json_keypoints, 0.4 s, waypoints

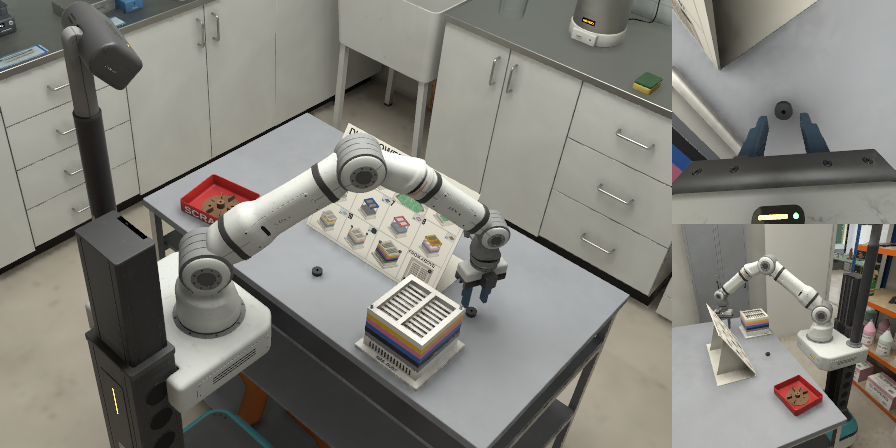R 555 -395 904, 0 0 -100, 91 -41 0, 40. Base. Camera -716 -1026 2283, 58 50 -65, 68 -73 6
{"arm": {"points": [555.2, -394.5, 1024.4, 527.3, -382.2, 904.5, 582.2, -407.1, 904.3]}, "base": [0.0, 0.0, 0.000]}

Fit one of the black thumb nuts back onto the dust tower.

{"arm": {"points": [555.1, -394.3, 990.5, 527.1, -383.2, 870.5, 583.1, -405.7, 870.5]}}
